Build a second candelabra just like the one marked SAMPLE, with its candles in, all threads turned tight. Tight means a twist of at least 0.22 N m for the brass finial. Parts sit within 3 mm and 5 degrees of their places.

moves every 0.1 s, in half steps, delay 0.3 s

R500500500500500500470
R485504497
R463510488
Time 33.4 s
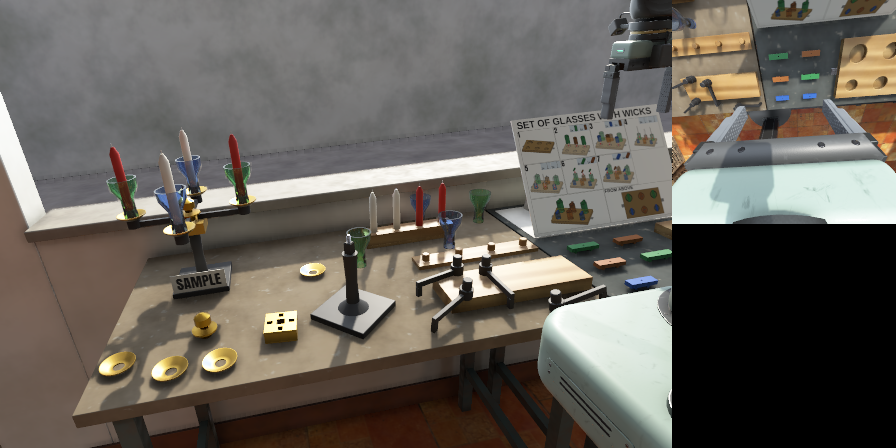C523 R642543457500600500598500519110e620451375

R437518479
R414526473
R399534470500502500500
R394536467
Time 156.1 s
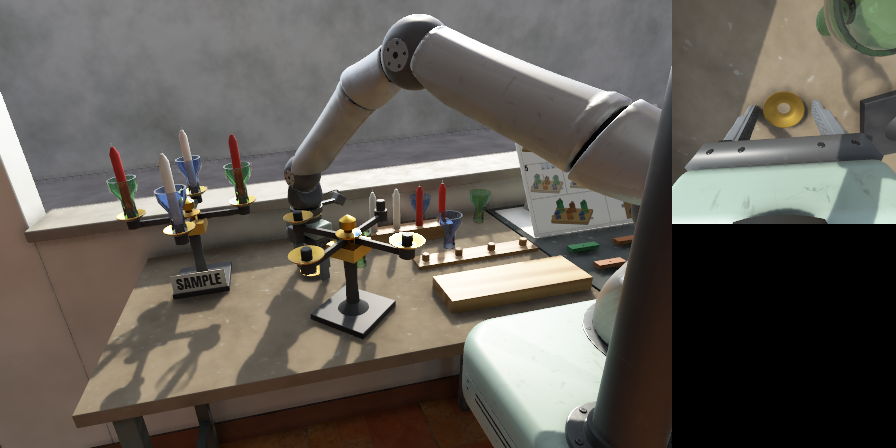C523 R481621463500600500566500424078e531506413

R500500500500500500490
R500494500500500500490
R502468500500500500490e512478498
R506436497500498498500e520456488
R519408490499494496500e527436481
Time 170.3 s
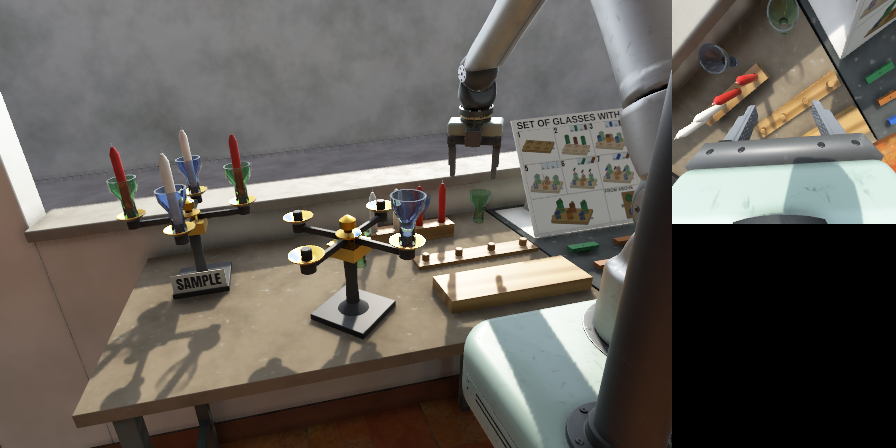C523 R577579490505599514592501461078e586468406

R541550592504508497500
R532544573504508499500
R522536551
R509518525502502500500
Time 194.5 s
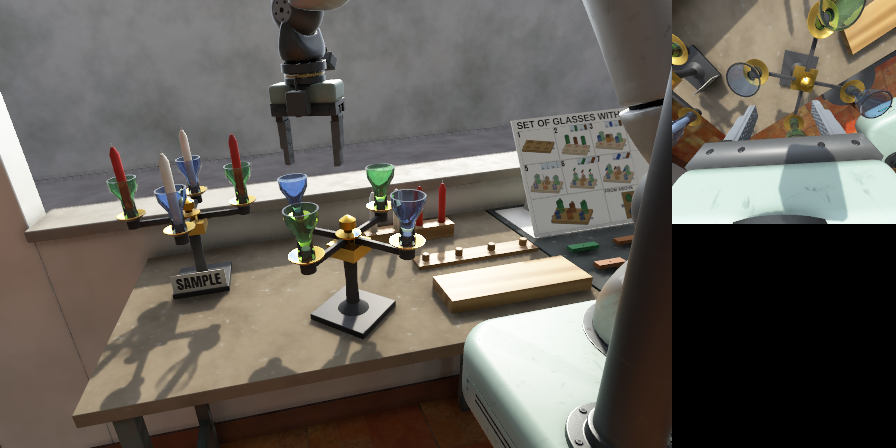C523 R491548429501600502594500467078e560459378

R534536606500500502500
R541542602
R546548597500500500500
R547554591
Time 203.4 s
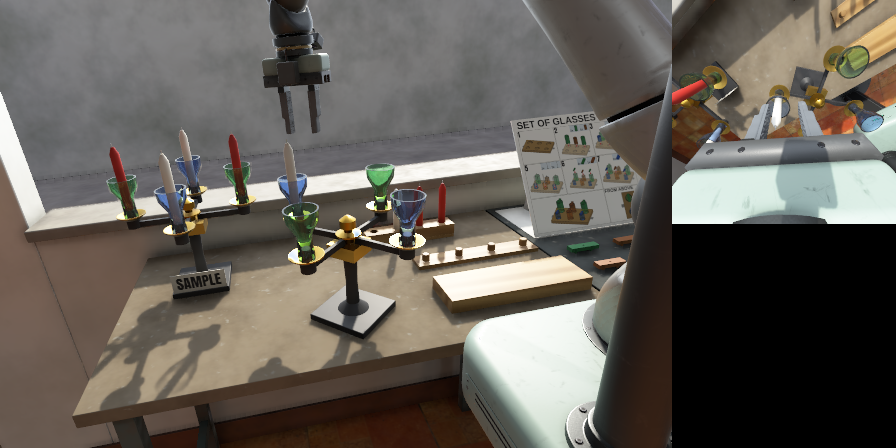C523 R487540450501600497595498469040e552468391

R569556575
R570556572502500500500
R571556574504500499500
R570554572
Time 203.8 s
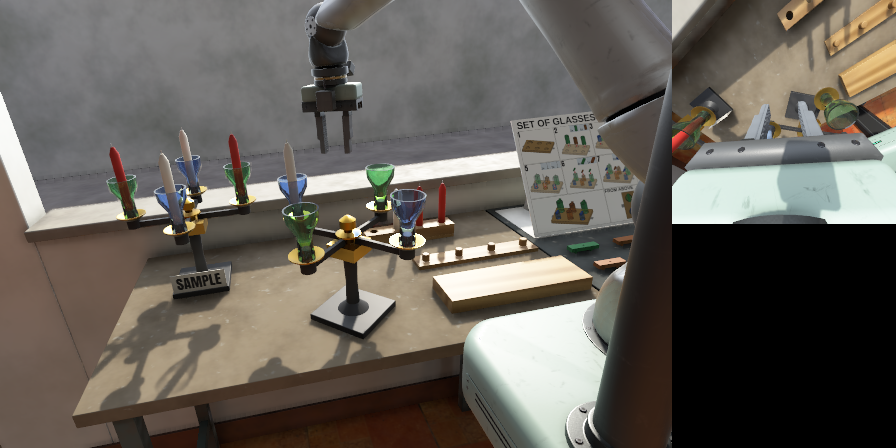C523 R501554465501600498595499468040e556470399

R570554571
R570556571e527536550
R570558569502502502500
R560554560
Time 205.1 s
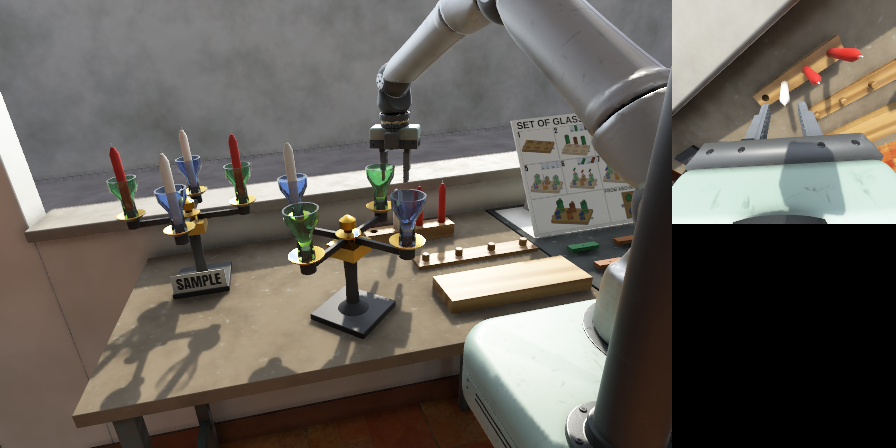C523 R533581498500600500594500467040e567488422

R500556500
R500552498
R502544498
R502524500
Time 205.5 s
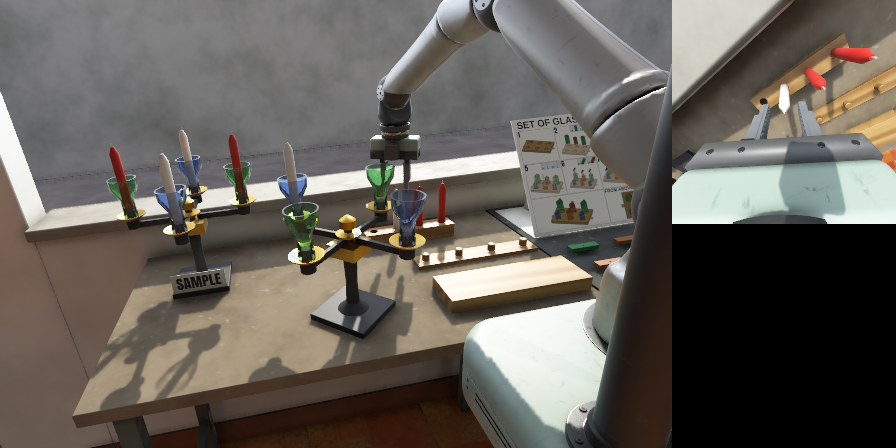C523 R533589498500600500594500467040e566491424

hold
R500500500
hold
R498500500500500500473
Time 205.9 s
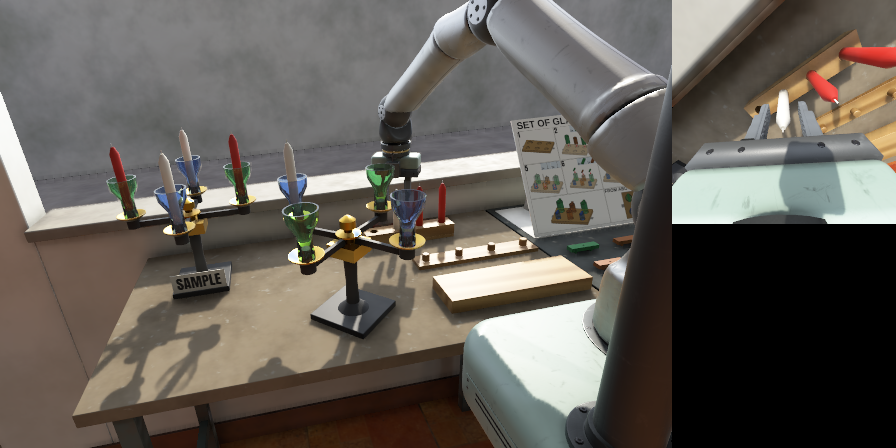C523 R533598498500600500594500467040e565494426

hold
R500500500
hold
R500494500
R500466500
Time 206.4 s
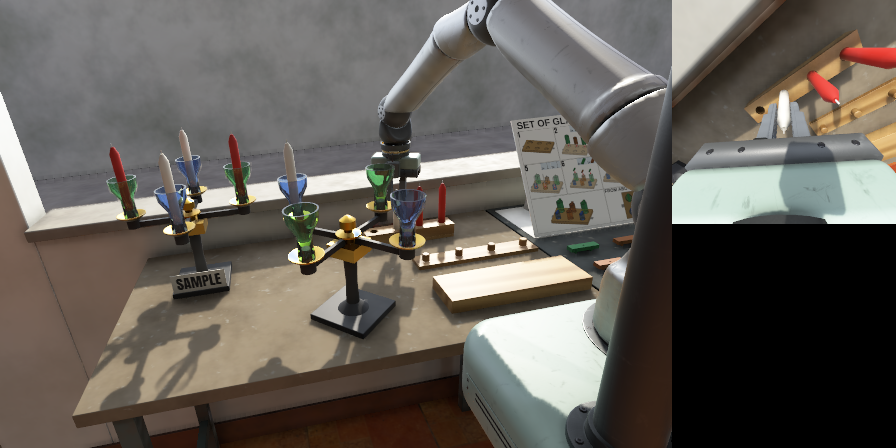C523 R533598498500600500594500467017e565494426

R500434498
R501404486
R503392471
R502396445
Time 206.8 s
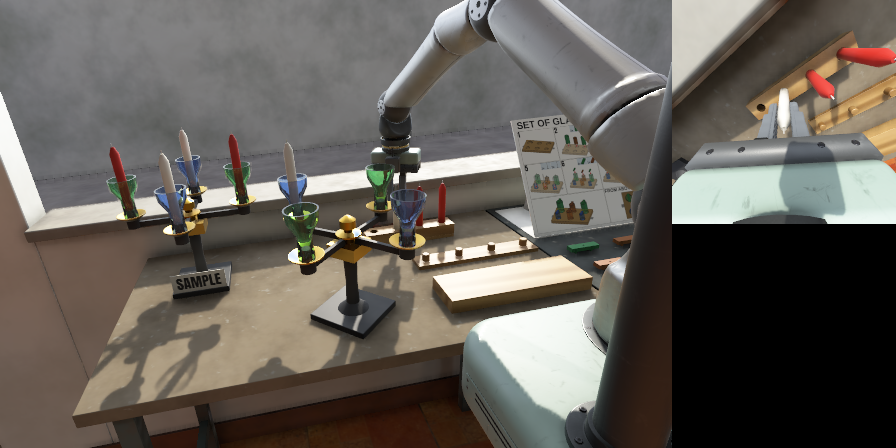C523 R533593498500600500594500467017e565493425

R504410422
R505424404
R505438393
R502448388
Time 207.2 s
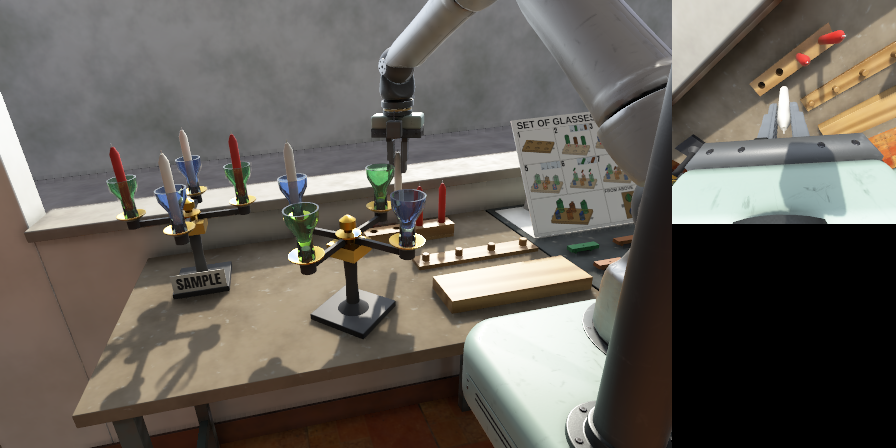C523 R534571489499600501594501467017e568479415

R497452387
R495454385498498498500
R493452385
R490450388
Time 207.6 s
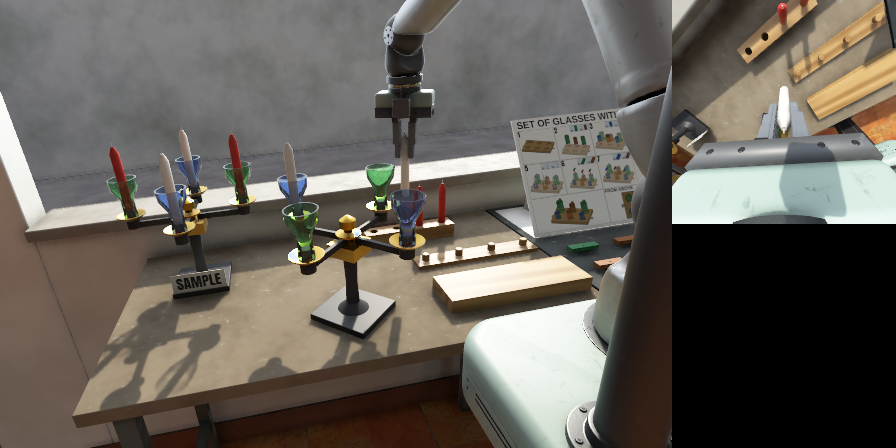C523 R534558466499600501594501467017e573463395

R488448388
R486444391
R484440393
R482434400
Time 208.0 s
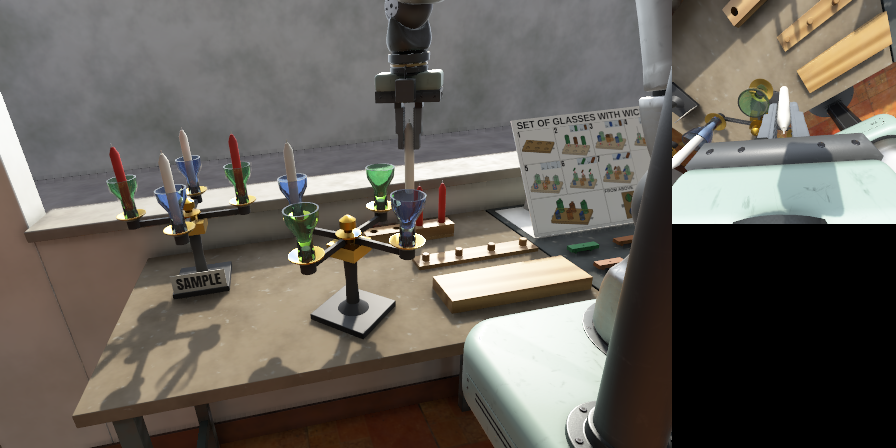C523 R533547441500600501595500468017e578453374

R481432406
R482446422498502500500
R483474440
R487524464
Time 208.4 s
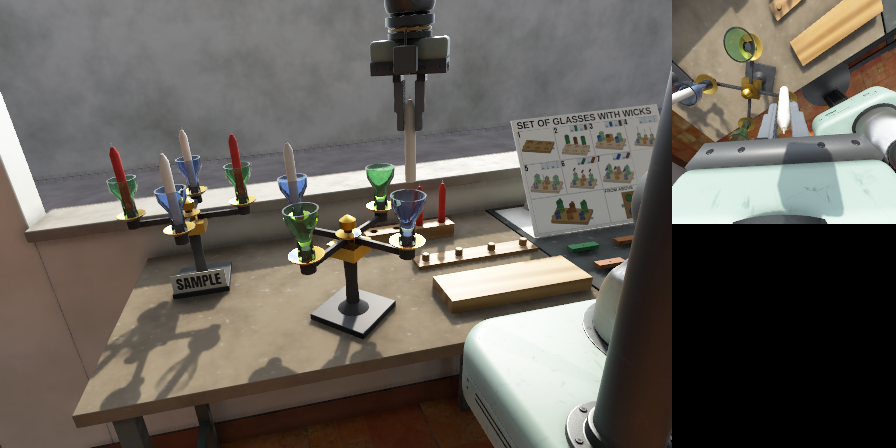C523 R529533418500600501595500468017e586449354

R493564483
R497574494
R500564498
R500536500
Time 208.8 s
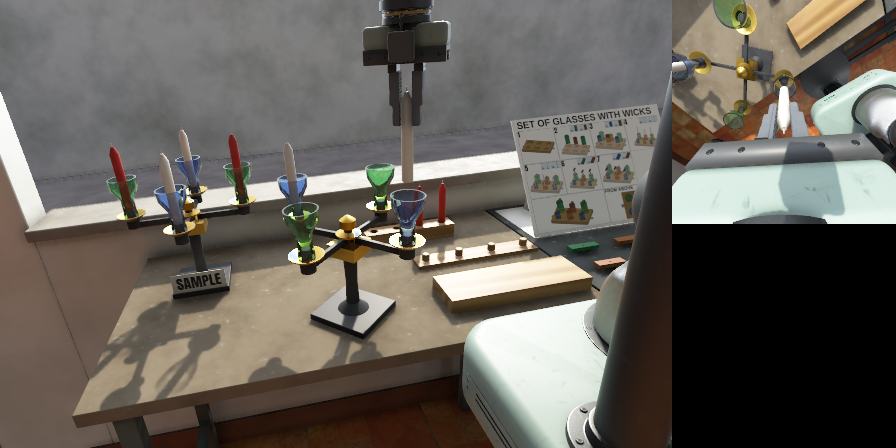C523 R527532406500600500595500467017e589449346

hold
R500500500
hold
hold
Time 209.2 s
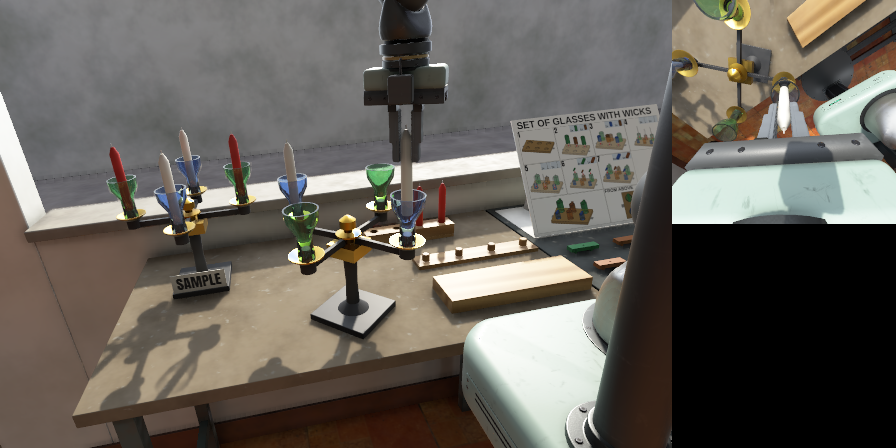C523 R526543406500600500595500467017e587449350

R502504500502500502500
R504508499503500504500
R504510499
R504510499500500502500
R502510500500500502500
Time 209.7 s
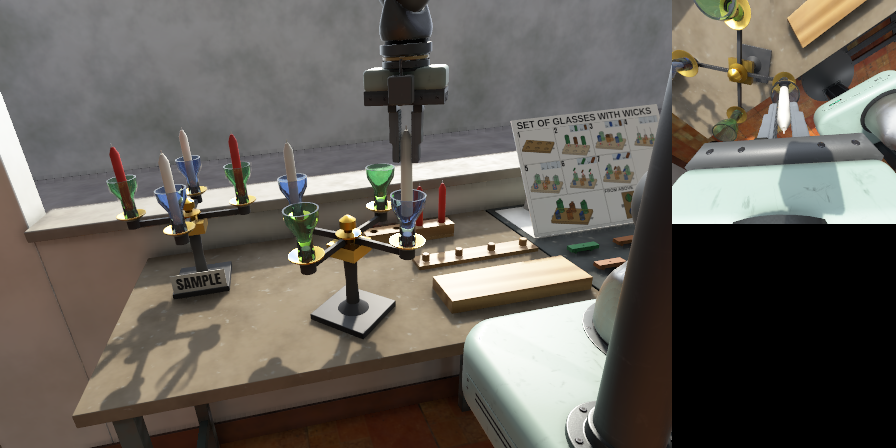C523 R526544406500600500595501467017e587449349

R500510500
R500512500
R500512500
R500512498
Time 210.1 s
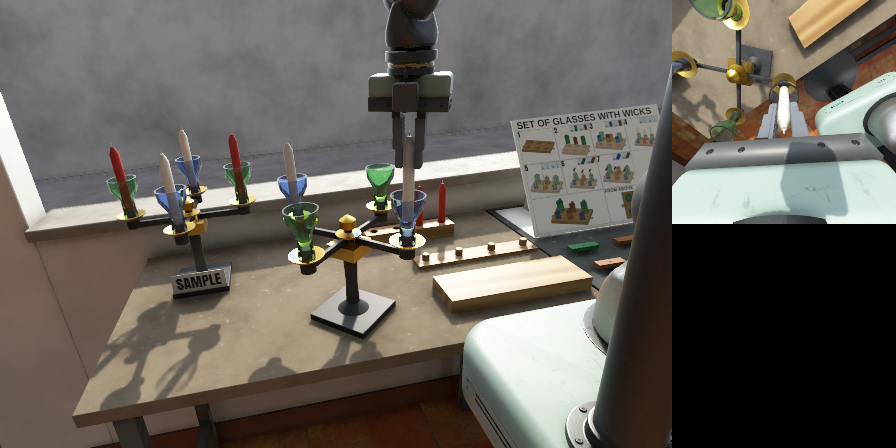C523 R527546406498600501594503467017e588449349

R500512500
R500510500
R498510500
R498510500
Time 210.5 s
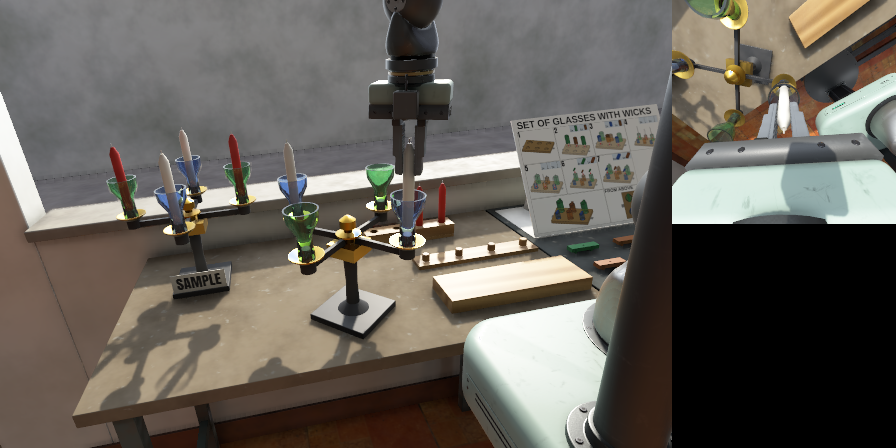C523 R527549406497600501594503467017e587449350

R500510500
R500512500
R500510500
hold
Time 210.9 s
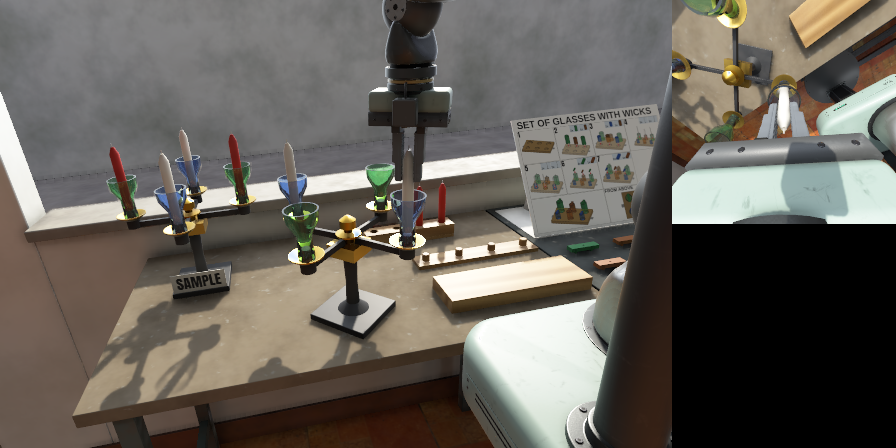C523 R527551406497600501595503467017e586449351

hold
R500502500500500502523
hold
hold
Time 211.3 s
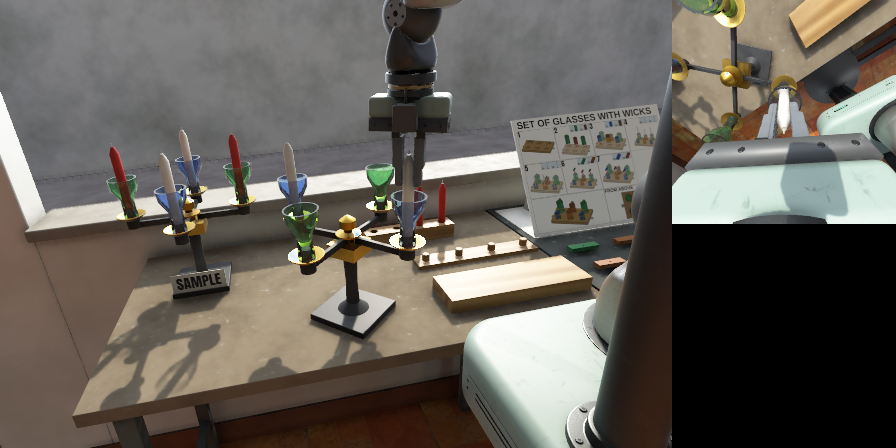C523 R527553406498600501595503467017e586449352

hold
R500492500
R500462500
R500432500
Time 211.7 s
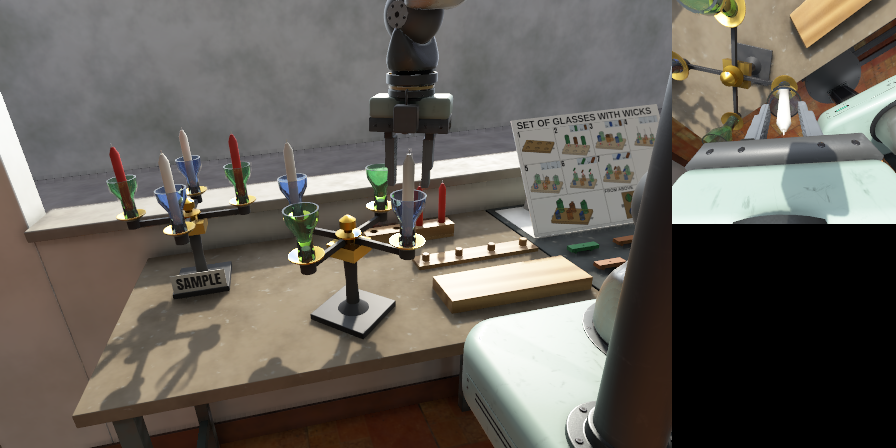C523 R527553406497600501594504467040e586449352

R500412500
R501412506
R507442515
R512482530498500498500
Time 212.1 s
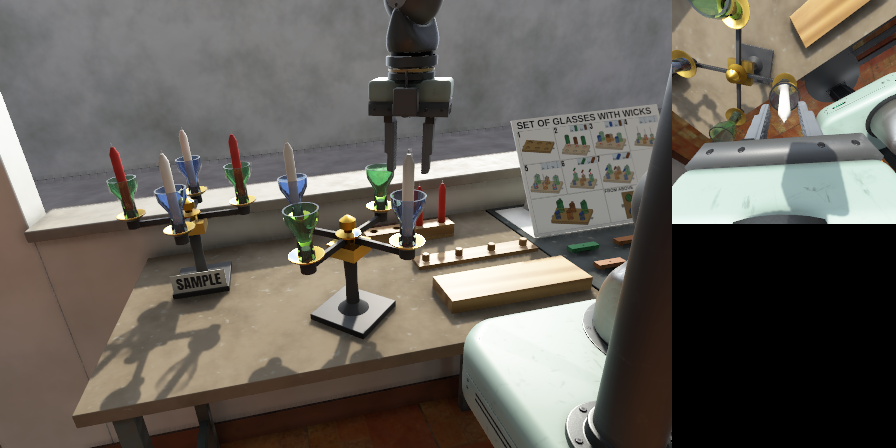C523 R527545406497600501594504467040e588449348

R518524554
R526552573
R532562588
R536562595500500498500
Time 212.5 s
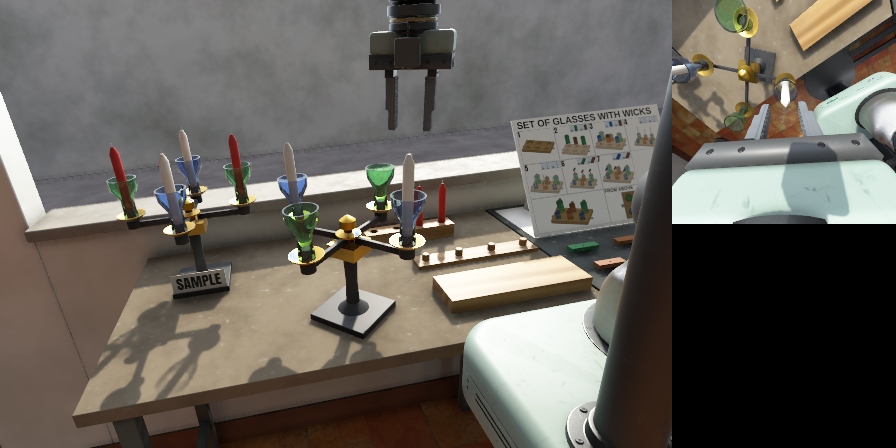C523 R528532409497600501594503467040e590449346

R537558601
R538552605
R540548605
R538546605
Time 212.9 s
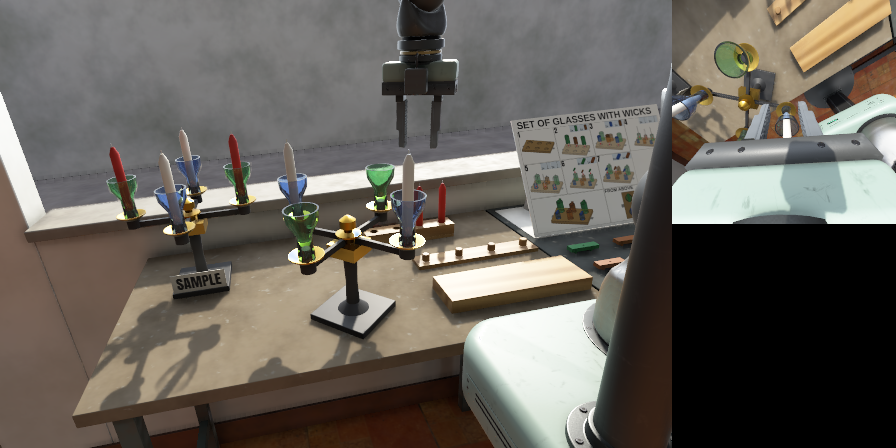C523 R535545428498600500595502467040e584449360

R538546607502500498500
R540546607
R540544607
R538544605
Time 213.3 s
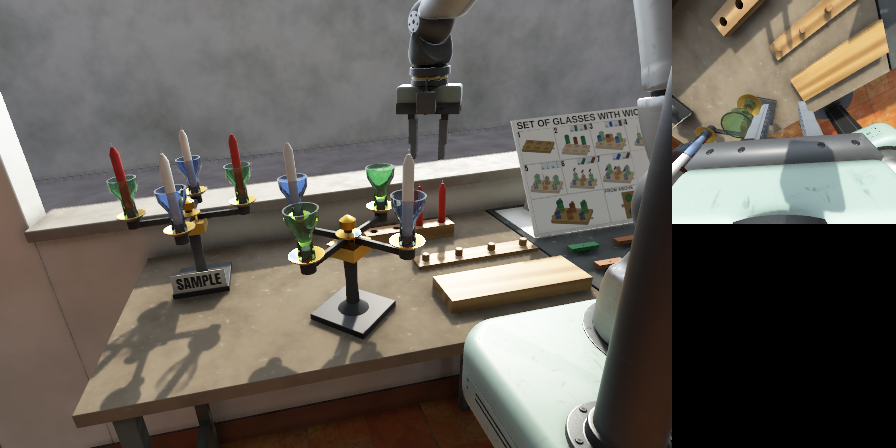C523 R543556451498600499595502467040e579454379

R538546605
R540548605e510562586
R537550603e511568583
R534548597502500500500e508572576
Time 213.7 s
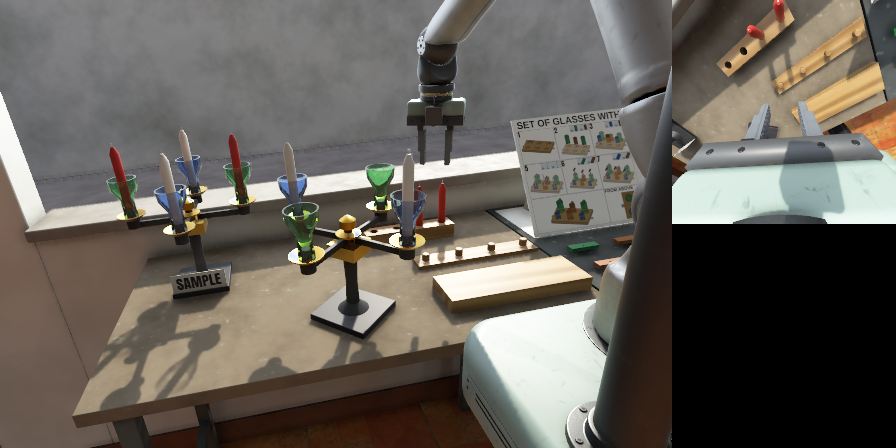C523 R552566474499600499595500468040e577464399

R526542577e507562560
R520534551
R509518525
hold
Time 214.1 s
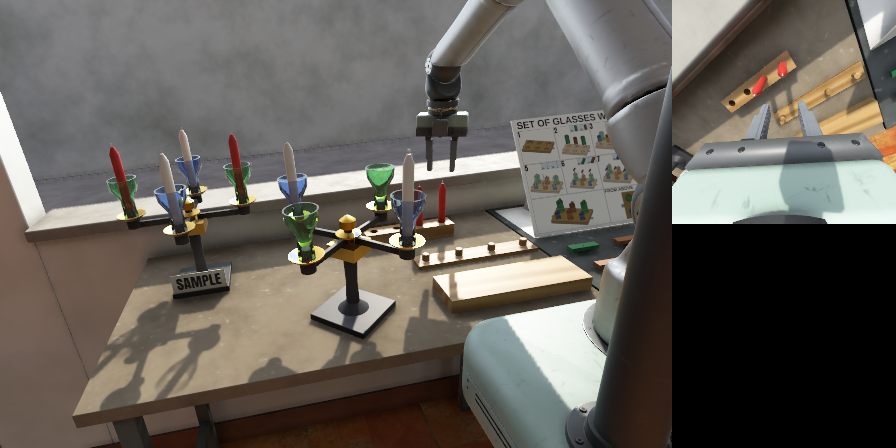C523 R560577497500600499595500468040e579479417

hold
hold
R500520500
R500544500
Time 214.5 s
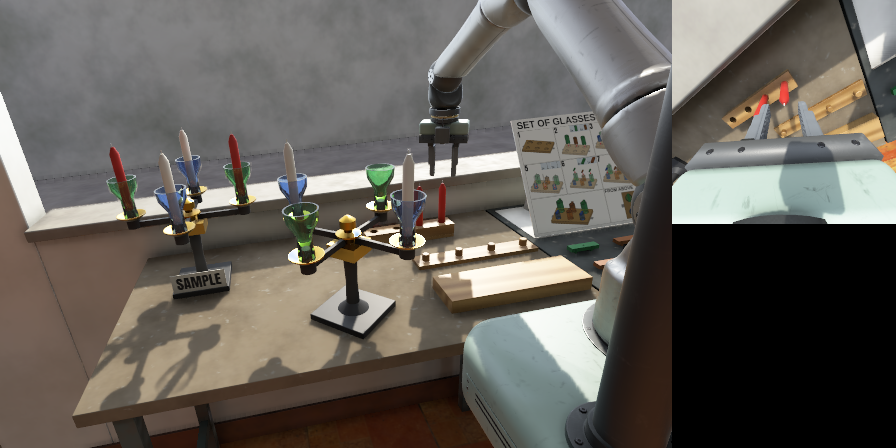C523 R563581504500600500595500467040e580485423

R500556500
R500554498
R500550498
R500544500
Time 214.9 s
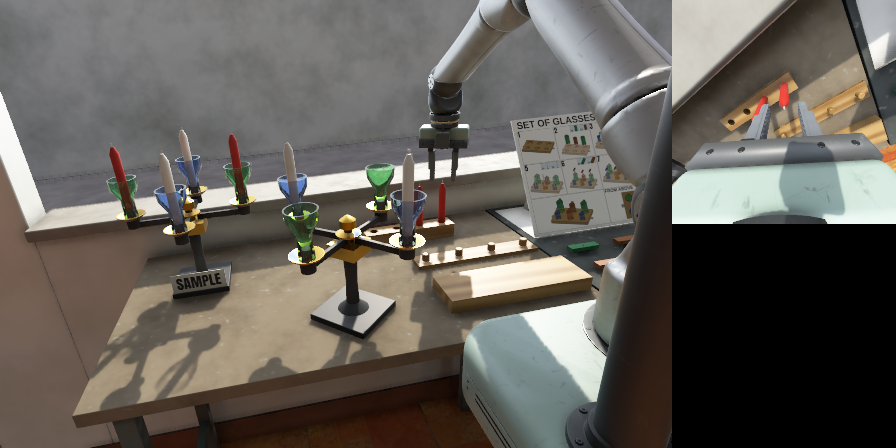C523 R563586504500600500595500467040e579487424

R500526500
hold
hold
hold
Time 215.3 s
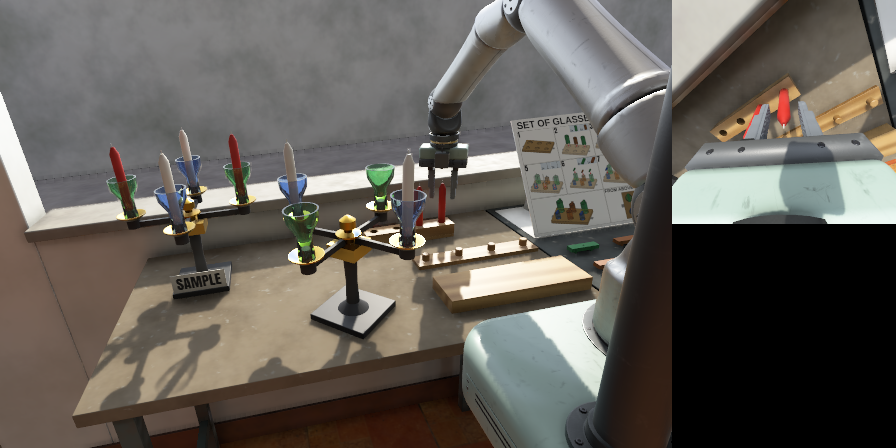C523 R563597504500600500595500467040e579492428

R500500500500500498473
hold
R498500500500500500500
hold
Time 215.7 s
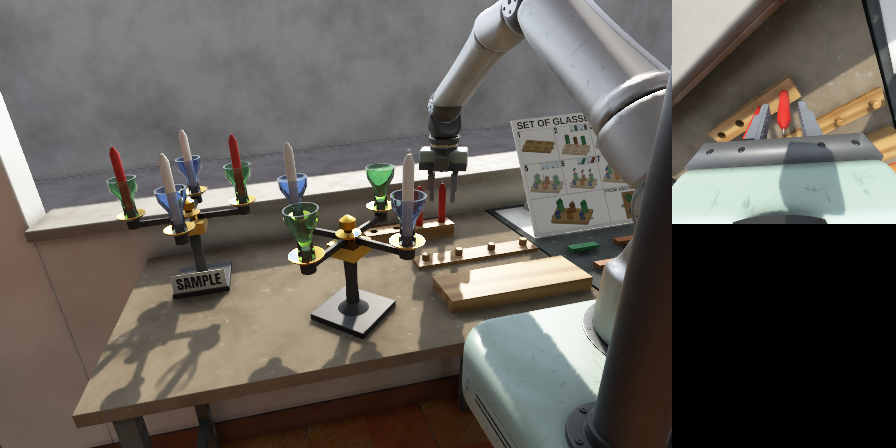C523 R563598504500600500595500467040e579492428

R500496500
R500468500
R500436498
R492408489
R482394479
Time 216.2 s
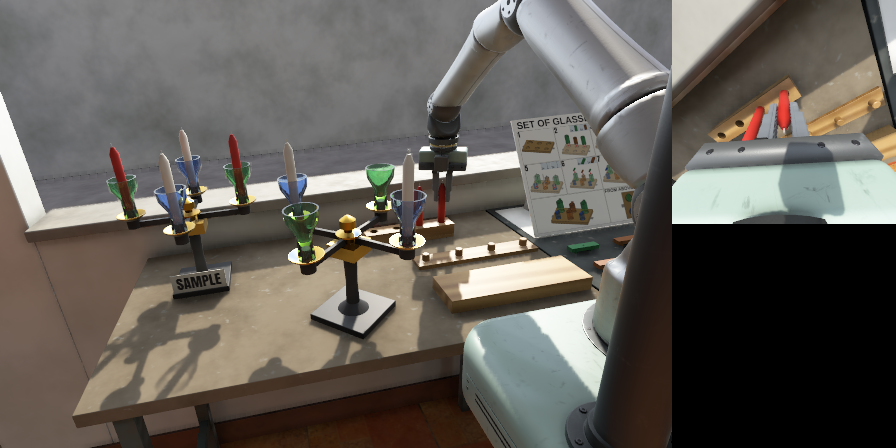C523 R563598504500600500595500467017e578492428

R468396461
R455408443
R446420429
R441430423
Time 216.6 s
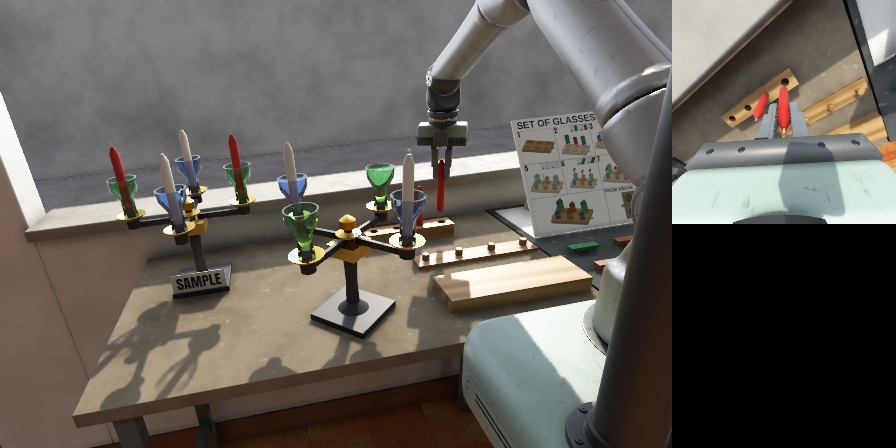C523 R561579501500600500595500467017e578483421

R439434422
R438434420498500502500
R440432419
R443432423
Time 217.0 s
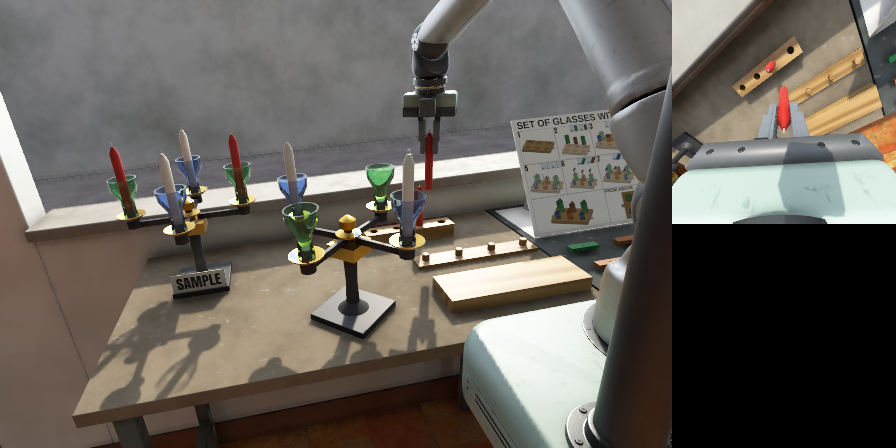C523 R550561487500600501595500467017e575469406

R443428425
R444424427
R445422431
R447426434
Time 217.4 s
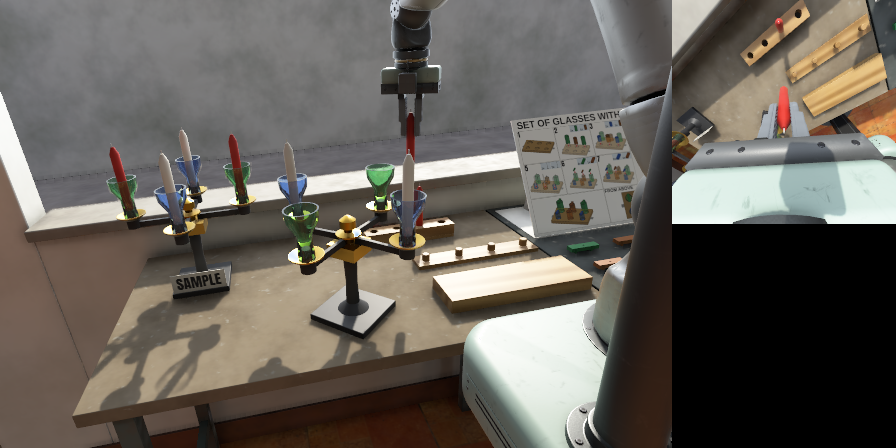C523 R536546469499600500595501467017e574460391

R457450445
R468482457
R479532473
R490570488
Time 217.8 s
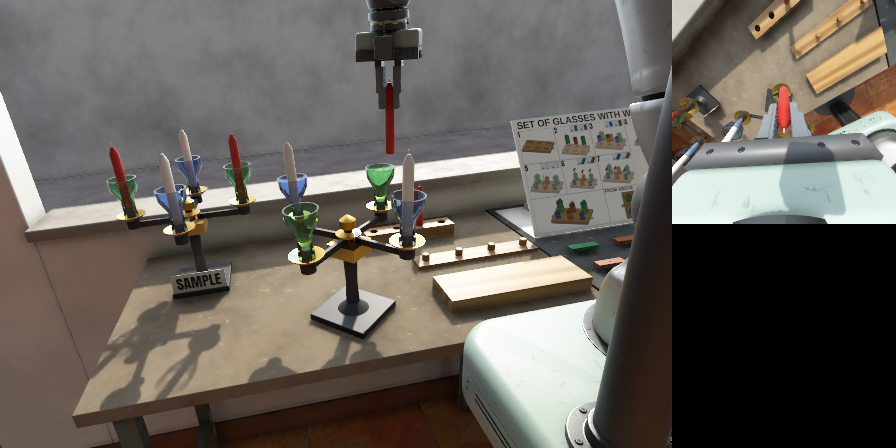C523 R524529453499600500595501467017e574455379

R495578497
R500564498
R500536500
R500512500
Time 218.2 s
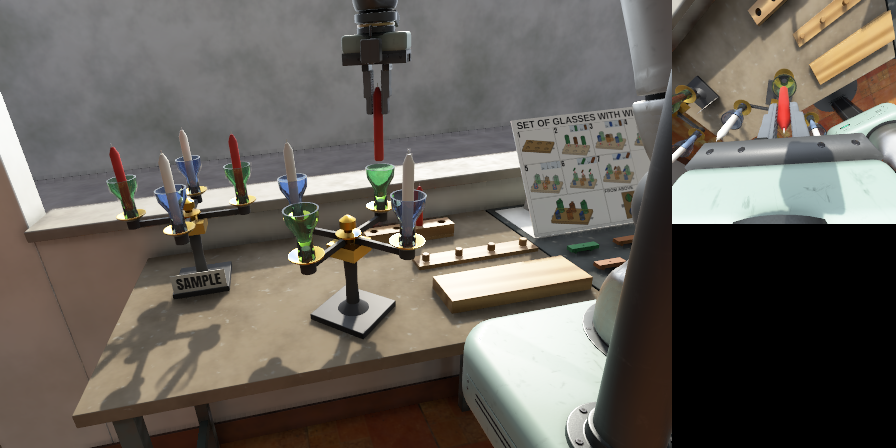C523 R520534447499600500595501467017e574455377

hold
hold
hold
R502504502
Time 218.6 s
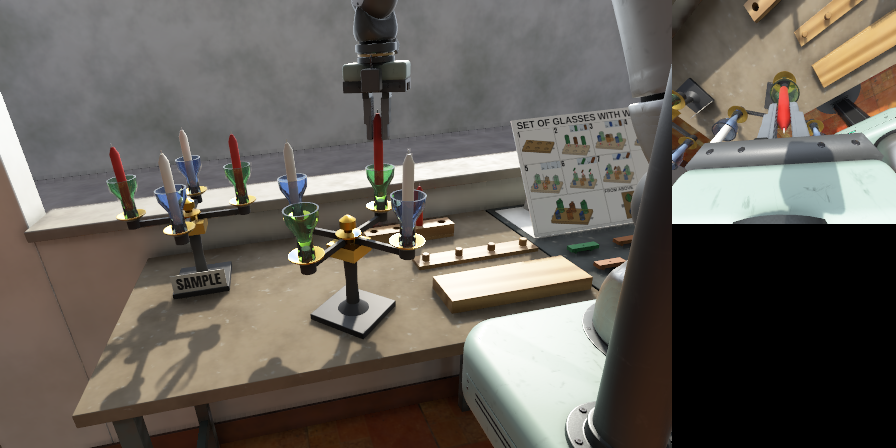C523 R519543447499600500595501467017e572456379

R503508504498500500500
R503510504
R502510502498500500500
R502512500498500500500
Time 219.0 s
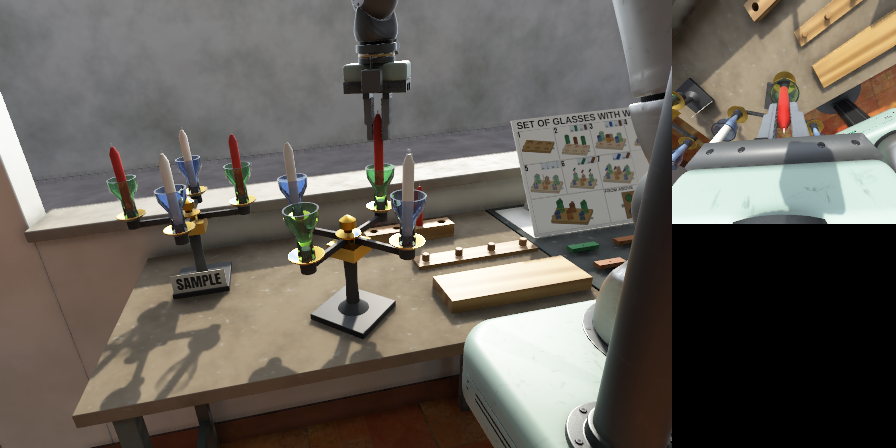C523 R520544447499600500595501467017e572456379

R502512500
R500512500
R500510500
R500510500
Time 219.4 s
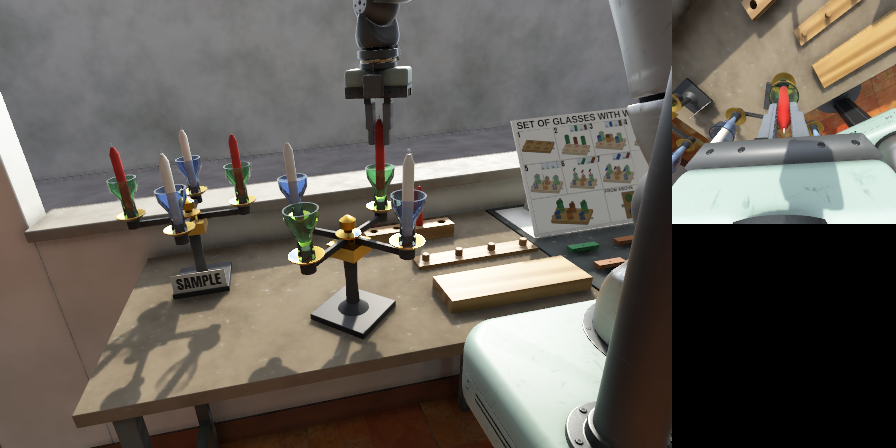C523 R520546447499600498594501467017e572456380

R500510500
R498512500
R498512500
R500510500
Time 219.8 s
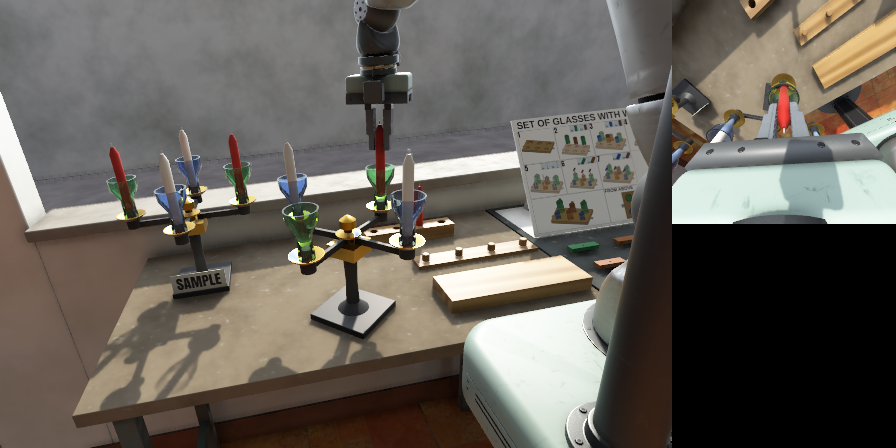C523 R520549447499600498595501467017e572456381

R500510500
R500510500
hold
hold
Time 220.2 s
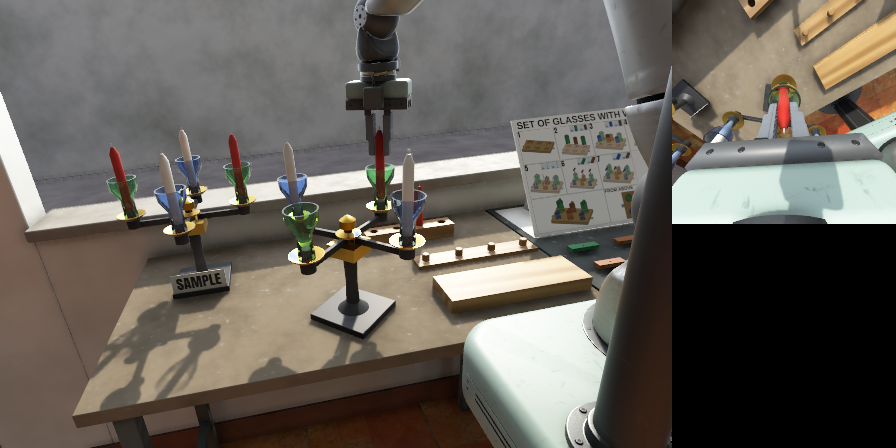C523 R520551447499600498595501467017e571457382

hold
R500502500500500500523
hold
hold
hold
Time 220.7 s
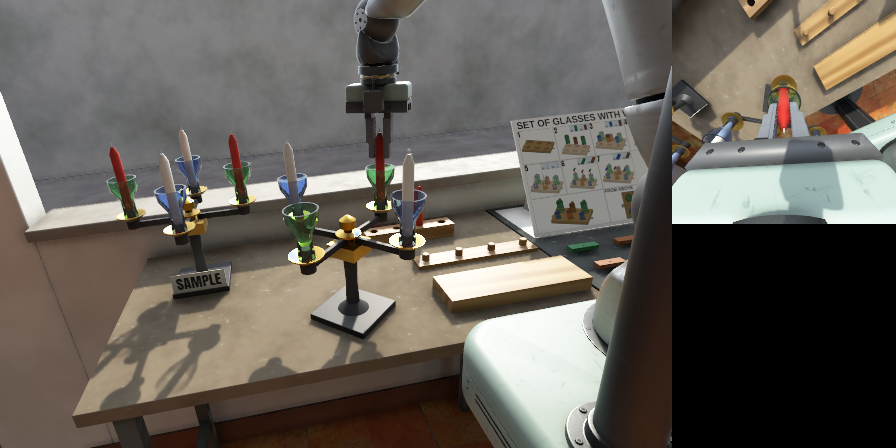C523 R520552447499600498595501467017e571457382

R500484500
R500456500
R500430500
R500412500
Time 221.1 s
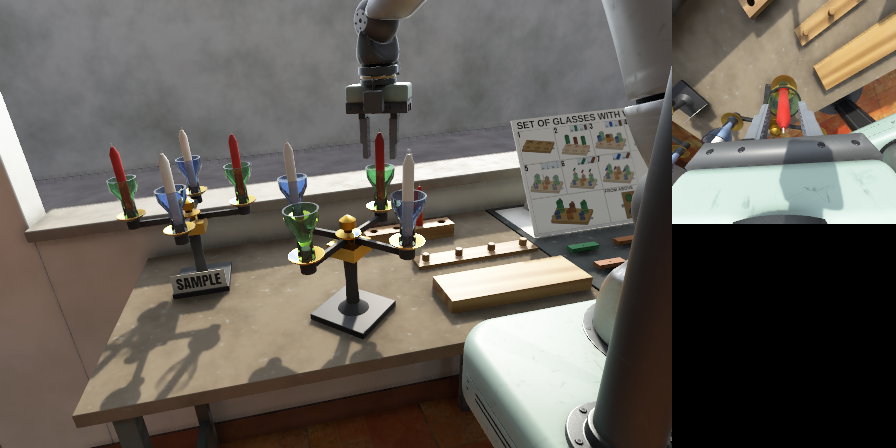C523 R520552447499600498595501467040e571457382

R503424504
R504452511
R508494523
R513534536
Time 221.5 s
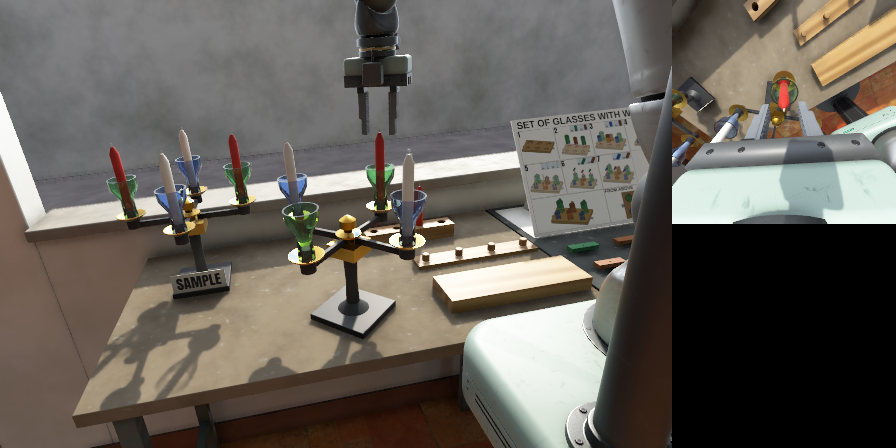C523 R520539447499600498595501467040e573455378

R522560551
R530574564
R536576573
R541572578502500500500
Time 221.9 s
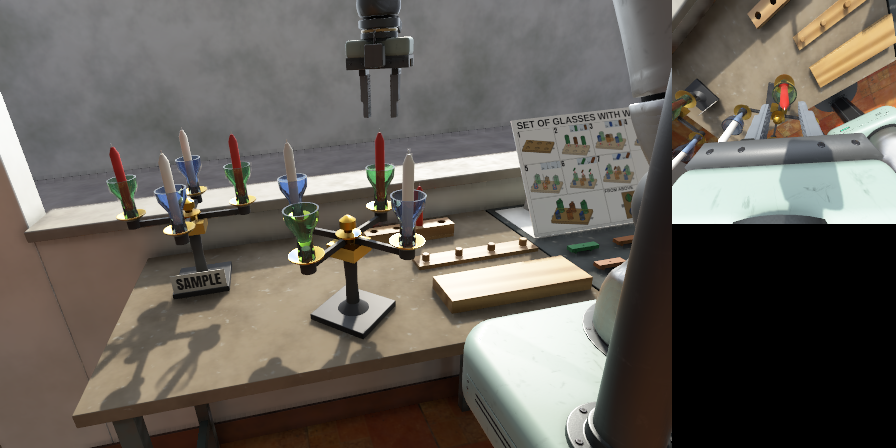C523 R522536452499600498595501467040e573456381

R543568580
R543566581
R544566583e507546570
R545564579502500500500e510550567
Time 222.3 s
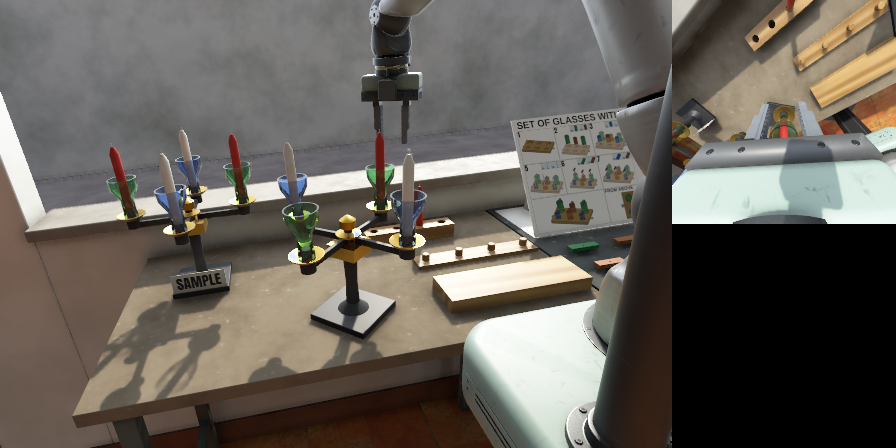C523 R529552467499600498595500467040e571462394

R545564577e510554563
R542566576
R539562566502500498500
R531550549
